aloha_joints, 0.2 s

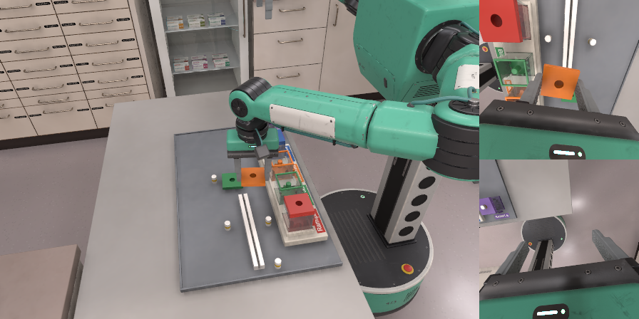R joints 123 61 -93 124 -62 102 -114, 416 -268 317, 0 0 -100, 0 -100 0, 110. L joints 105 52 -109 104 -83 81 -51, 579 290 126, 0 0 -100, 98 -19 0, 55. Torso joints 666. Base. Camera 709 896 716, -12 -74 -66, -98 19 -3
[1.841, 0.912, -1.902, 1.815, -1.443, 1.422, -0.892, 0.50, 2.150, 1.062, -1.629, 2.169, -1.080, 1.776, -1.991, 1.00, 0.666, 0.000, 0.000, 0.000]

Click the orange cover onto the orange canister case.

[1.849, 0.907, -1.896, 1.962, -1.451, 1.410, -0.665, 0.40, 2.150, 1.062, -1.629, 2.169, -1.081, 1.776, -1.992, 1.00, 0.666, 0.000, 0.000, 0.000]
